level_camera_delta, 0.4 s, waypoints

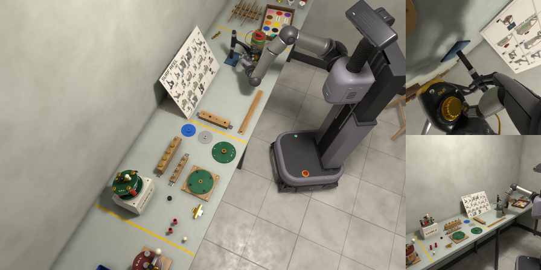R 265 1389 1319, 42 0 91, -90 9 42, 33, tips 12 20 103, 20 65 105, 6 66 105, -8 34 55. Base. Camera 1515, 0 87 50, 100 0 0

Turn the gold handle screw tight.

R510522496500501500519t509482499i500500500m500499500r500500500 B500500500
